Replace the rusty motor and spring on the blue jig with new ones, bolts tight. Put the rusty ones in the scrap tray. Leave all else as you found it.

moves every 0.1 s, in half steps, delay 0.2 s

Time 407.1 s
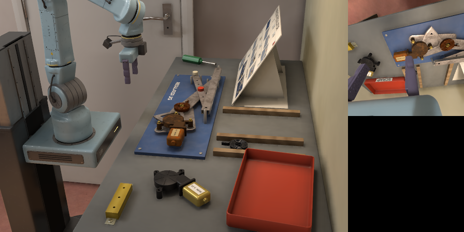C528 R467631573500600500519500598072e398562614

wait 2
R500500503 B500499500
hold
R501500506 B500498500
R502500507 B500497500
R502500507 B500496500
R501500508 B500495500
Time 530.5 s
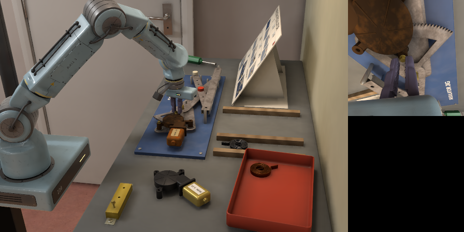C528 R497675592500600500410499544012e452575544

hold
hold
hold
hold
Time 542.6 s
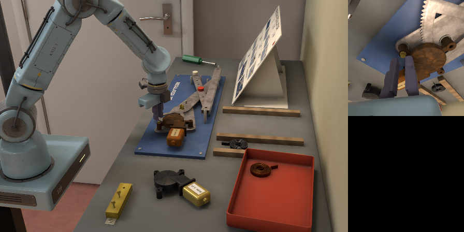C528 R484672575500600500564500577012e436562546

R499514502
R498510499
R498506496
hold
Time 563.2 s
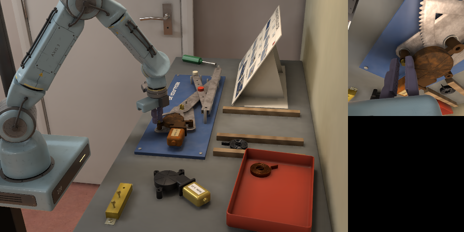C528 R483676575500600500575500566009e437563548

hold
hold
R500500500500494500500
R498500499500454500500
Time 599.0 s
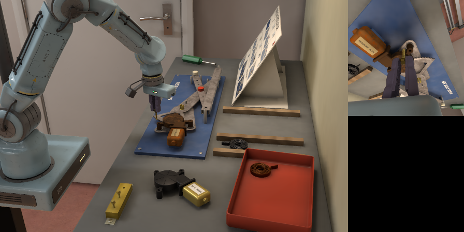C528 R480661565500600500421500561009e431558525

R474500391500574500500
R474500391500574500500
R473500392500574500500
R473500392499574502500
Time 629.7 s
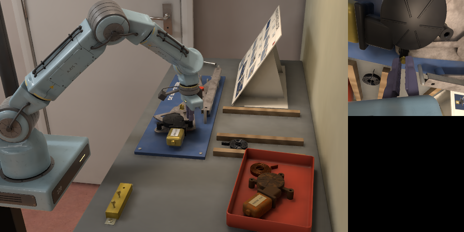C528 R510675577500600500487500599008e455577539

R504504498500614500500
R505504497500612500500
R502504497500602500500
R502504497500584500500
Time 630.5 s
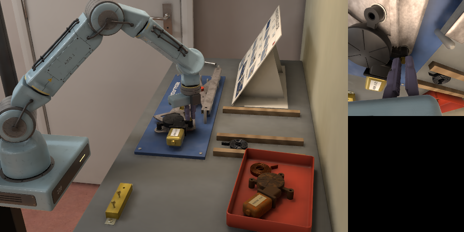C528 R511675577500600500591500541008e451575550

R499500502500470500500e506502482
R499500504500424500500
R499500504500394500500
R496500505500386500500
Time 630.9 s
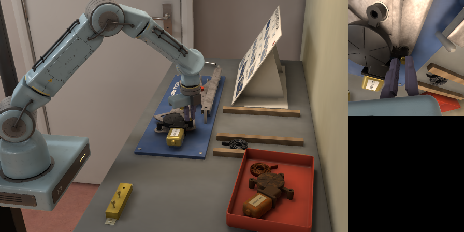C528 R511676577500600500577500564012e452576547

R494500501500384500500
R494500501500386500500
R494500501500388500500
R496500499500390500500
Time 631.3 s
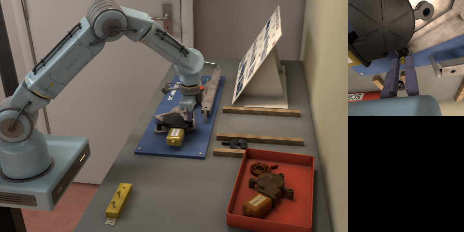C528 R510675578500600500501500600012e455577540

R495500496500390500500
R495500496498392499500e511512466
R498500496498392499500
R499500494500392500500
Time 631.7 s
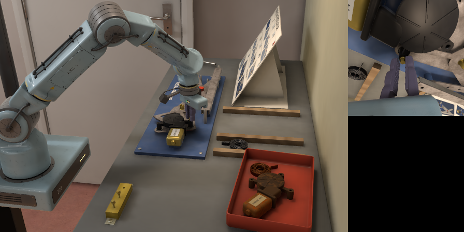C528 R509675577500600500426500567012e457579533

R498500496500392500500
R499502494500394500500
R501500496500404500500
R502500497500432500500
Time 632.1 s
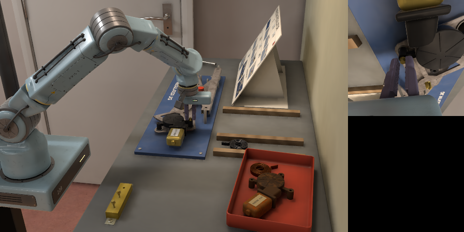C528 R509675576500600500400500502011e459581528

R503502500500464500488
hold
R501500498500498500500
hold
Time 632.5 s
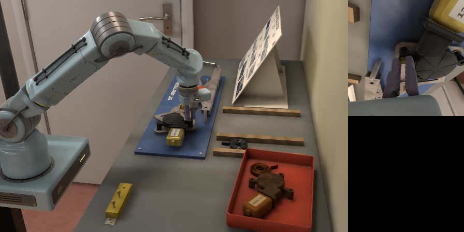C528 R509675576500600500409500460009e460583525

hold
hold
R500500500500510500500
R500500503500550500500e490486523
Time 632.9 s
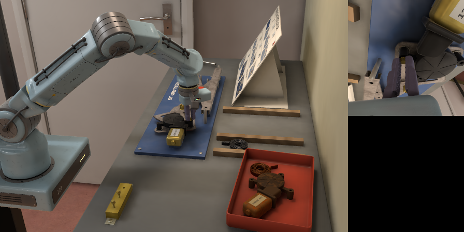C528 R509675576500600500409500460008e460583525

R500500503500588500500
R500500503500604500500
R502500504500608500500
R503500502500610500500
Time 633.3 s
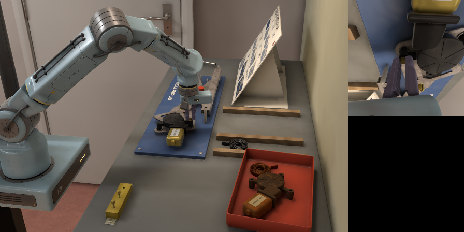C528 R509675576500600500400500504008e459581529

R503500502501610498500
R503500502500612500500
R504500501500612500500
R504500501500614500500
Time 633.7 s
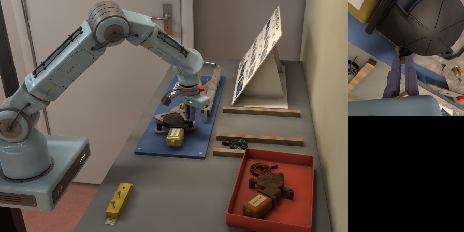C528 R510676577500600500436500576008e456578536

R503500500500614500500
R504500498500612500500
R504500498500616500500
R502500497500616500500
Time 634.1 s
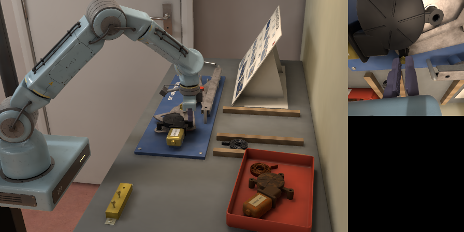C528 R510676577500600500516500599008e453576543

R502500497500618500500
R501500496500596500500
R500500497500550500500e498500506
R498500499500512500510
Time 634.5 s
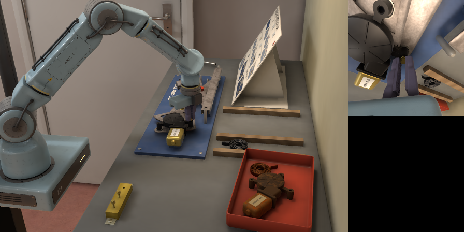C528 R511676577500600500586500551008e451576552

R500500500500500500503
R499500502500476500500
R499500504500432500500
R499500504500398500500
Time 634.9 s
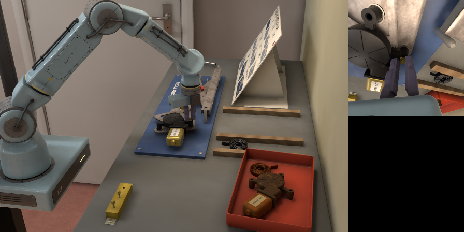C528 R511676577500600500591500542011e450576552

R496500505500386500500
R495500503500386500500
R494500501500386500500
R494500501500384500500
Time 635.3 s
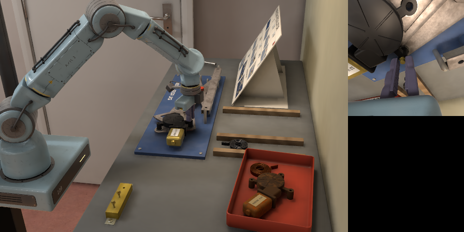C528 R511676578500600500537500593011e452576547

R494500498500384500500
R494500498500386500500
R495500496498390499500
R498500496498390499500
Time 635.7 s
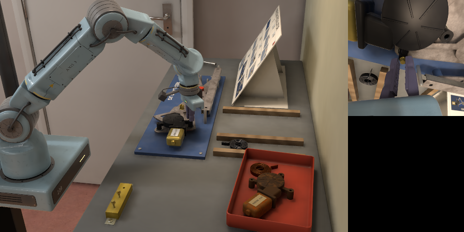C528 R510675578499600500453499588011e455577540

R498500496500390500500e514512463
R499502494500392500500
R499502494500394500500
R501500496500400500500
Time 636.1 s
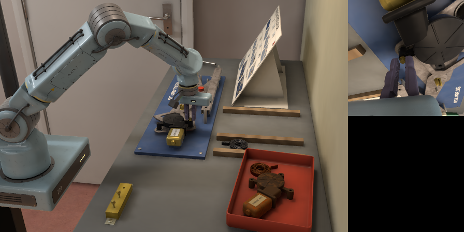C528 R509676576500600500401500515011e458580531

R502500497500430500500
R503500500500462500488
R502500501500486500500
R500500500500496500500
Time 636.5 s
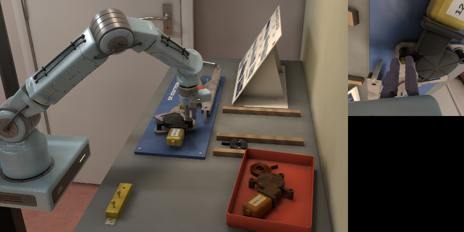C528 R509675576500600500407500463011e459582527

hold
hold
hold
hold
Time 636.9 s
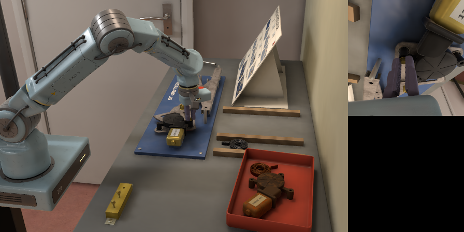C528 R509675576500600500409500459008e459582527

hold
R500500503500546500500
R500500503500592500500
R500500503500606500500e490490523
R502500504500606500500
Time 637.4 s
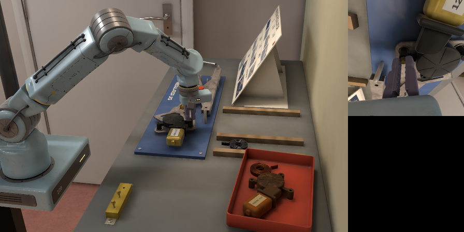C528 R509675576500600500402500483008e459581528

R502500504500608500500
R503500502500610500500
R503500502500612500500
R504500501500614500500
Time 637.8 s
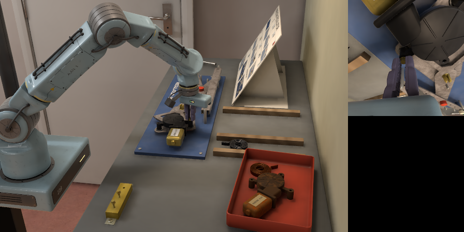C528 R509676577499600500426500568008e456578536

R504500501500614500500
R503500500500612500500
R504502498500612500500
R504502498500616500500e491496528
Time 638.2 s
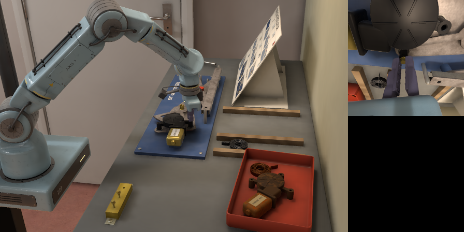C528 R510676577499600500492500600008e454577541

R502502497500618500500
R502502497500618500500
R501502496500598500500
R500500497500554500500
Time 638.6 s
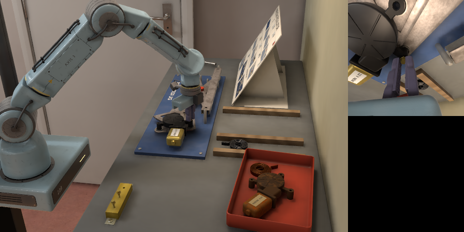C528 R511676577499600500572500570008e452576548

R498500499500516500510
R498500499500502500503
R499500502500480500500
R498500503500436500500
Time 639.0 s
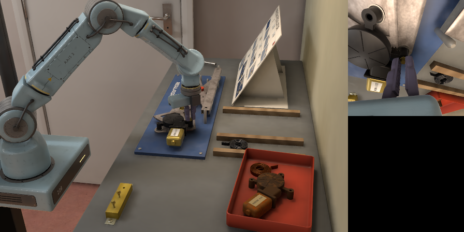C528 R511676577500600500592500540016e450576553

R499500504500398500500
R498500503500386500500
R496500502500384500500
R493500502498386499500
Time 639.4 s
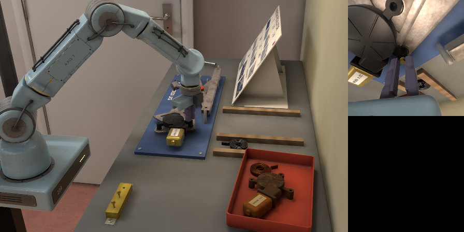C528 R511676577500600500558500581011e452576549

R494500501498384499500e514506463
R494500501500386500500
R497500498500388500500
R497500498500390500500
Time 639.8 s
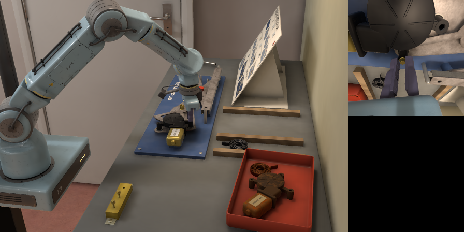C528 R510676578500600500474500597011e454577542

R495500496500390500500
R497502495500392500500
R498500496500390500500
R501500496500394500500
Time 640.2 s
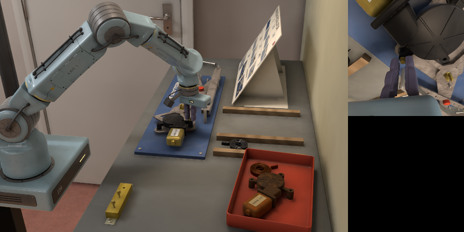C528 R509676577500600500411500545011e457579534

R502500494500398500500
R501500496500428500500
R501500498500460500488e507510485
R500500500500482500500
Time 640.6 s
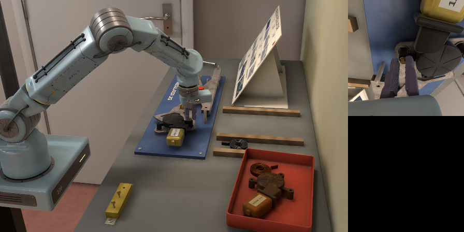C528 R509676576500600500406500467011e459582527

hold
hold
hold
hold
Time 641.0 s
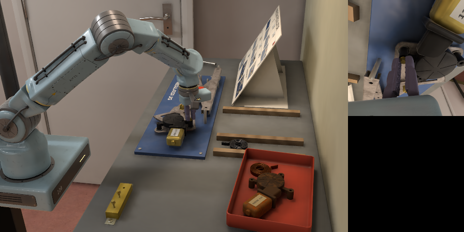C528 R509675576500600500409500459009e460582526

R500502500500506500500
R502502501500542500500
R500502503500582500500
R500502503500602500500
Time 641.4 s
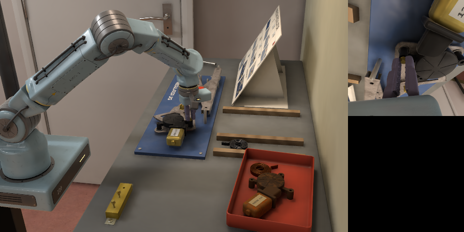C528 R509675576500600500404500472008e459582527

R500502503500606500500
R503502502500608500500
R503502502500610500500
R503502502500612500500
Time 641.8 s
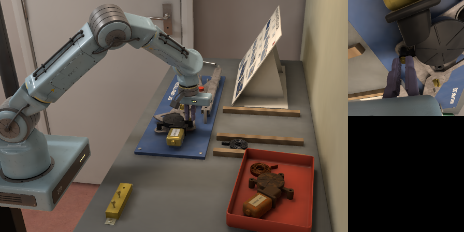C528 R509676577499600500413499549008e457579534

R504502501500614500500e492492527
R503502500500614500500
R503502500500612500500
R503502500500612500500
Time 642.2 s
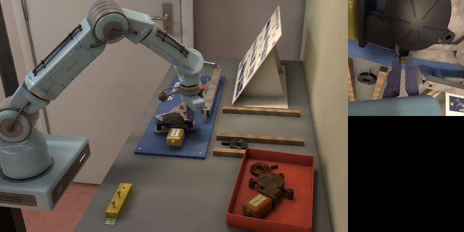C528 R510676577499600500470500595008e455577539

R502502497500614500500
R502502497500618500500
R502502497500620500500
R500502497500602500500
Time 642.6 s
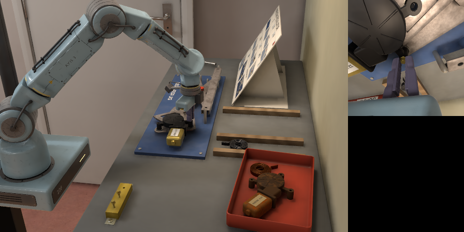C528 R511676577500600500553500585008e453576546

R500502497500558500500
R498502499500518500510
R500502500500502500503
R499502502500484500500
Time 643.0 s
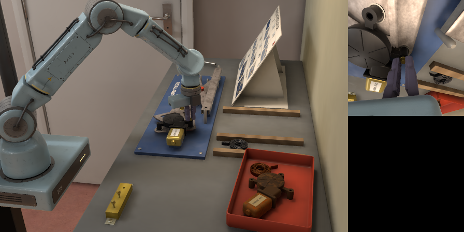C528 R511676577500600500592500540008e451575553

R498500503500440500500
R499500504500402500500e513504464
R499500504500386500500
R498500503500386500500
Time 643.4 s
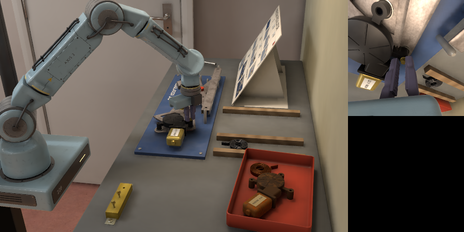C528 R511676577500600500568500573012e452576549

R493500502500386500500
R492500501500386500500
R494500498498386499500
R496500499498386499500
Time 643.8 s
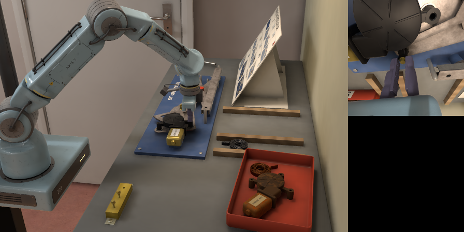C528 R510676578499600500499500600012e454577543

R497500498500388500500
R497500495500390500500e514512460
R497500495500390500500
R498500496500390500500
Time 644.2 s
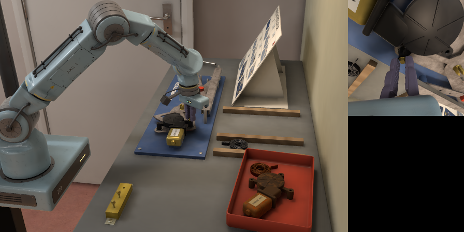C528 R509676577500600500418500557012e457579534

R501500496500392500500
R502500494500398500500
R502502497500424500500
R503500500500456500488
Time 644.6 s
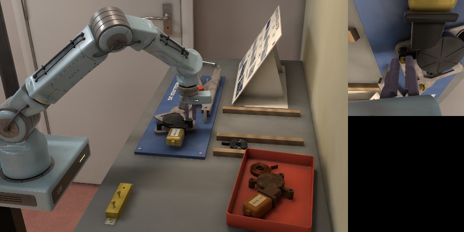C528 R509676576500600500401500488012e458581529

R501500498500482500500
hold
R500500500500500500500
hold
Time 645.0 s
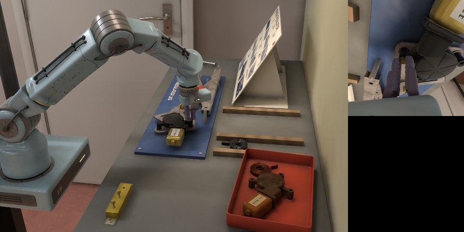C528 R509676576500600500409500459009e460582526

hold
hold
hold
R502500501500546500500
R500500503500592500500
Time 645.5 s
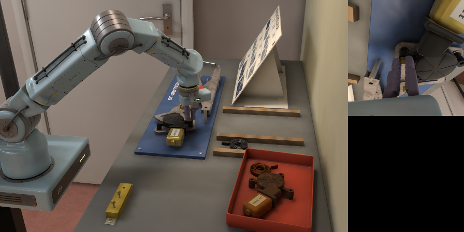C528 R509676576500600500409500459008e460582527

R500500503500606500500
R502500504501606498500e490490523
R502502504501608498500
R503502502500612500500
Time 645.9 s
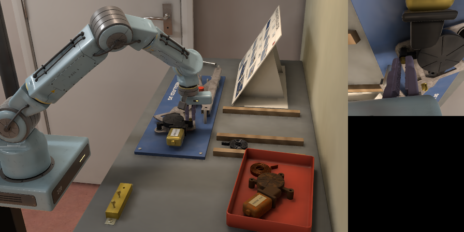C528 R509676577499600500401500512008e458580531

R503502502500612500500
R504502501500612500500
R504502501500612500500
R503502500500612500500
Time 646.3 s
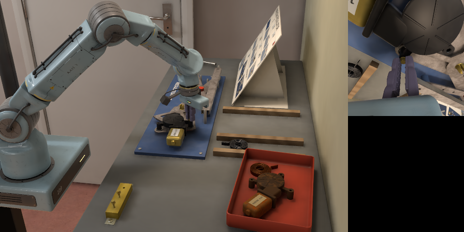C528 R510676577500600500443500582008e456578537

R504502498500614500500
R504502498500616500500
R502502497500618500500
R502502497500618500500e491496528
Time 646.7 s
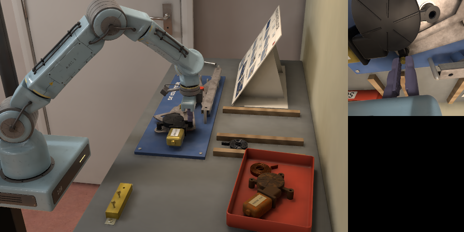C528 R511676577500600500524500597008e453576545

R501502496500598500500
R500502497500554500500
R498502499500516500510
R498502499500500500503
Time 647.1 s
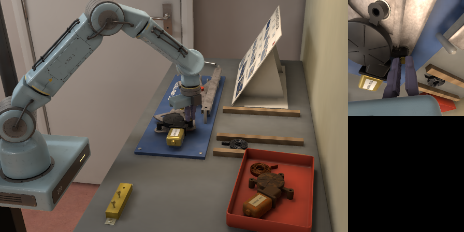C528 R511676577500600500589500547008e451576551

R499502502500480500500
R499500504500436500500
R499500504500398500500
R498500503500384500500
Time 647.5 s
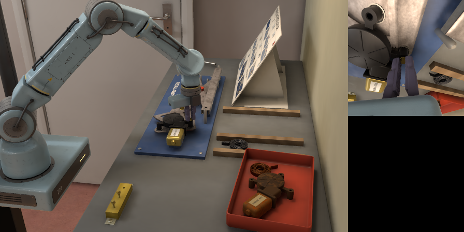C528 R511676577500600500587500550012e451576550

R495500503500384500500
R493500502500386500500
R494500501500386500500
R496500499500384500500
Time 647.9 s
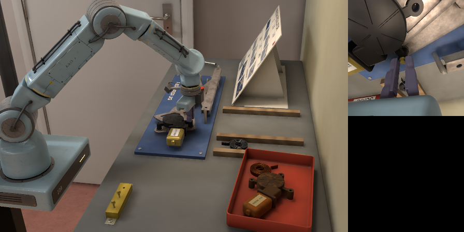C528 R511676578500600500529500596012e453576545

R494500498500386500500
R495500496498388499500e511510463
R497500495500392500500
R498500496500390500500
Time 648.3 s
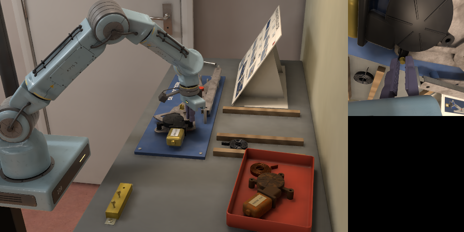C528 R509676578499600500445499584012e456578538

R498500496500392500500
R500500497500394500500
R502502494500398500500
R502500497500426500500
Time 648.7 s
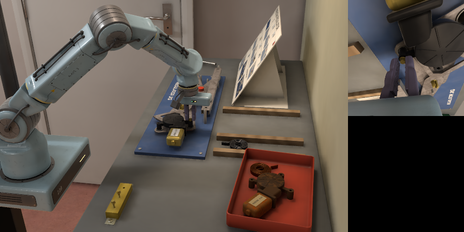C528 R509676577500600500401500516012e458580530

R501500498500460500488
R501500498500484500500
hold
hold
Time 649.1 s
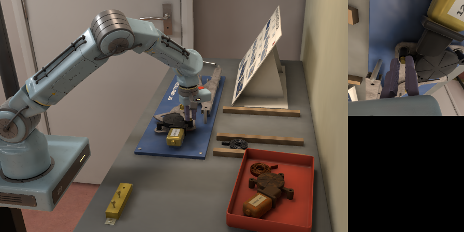C528 R509676576500600500408500461010e459582527

hold
hold
R500502500500504500500
R502502501500540500500
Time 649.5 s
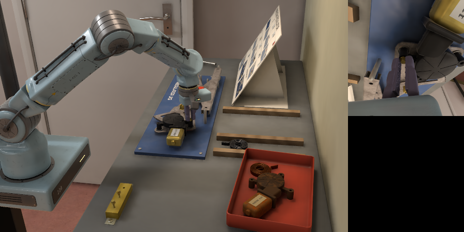C528 R509676576500600500408500460009e460582527

R500502503501582498500
R500502503501604498500e492490519
R502502504500608500500
R503502502502608501500
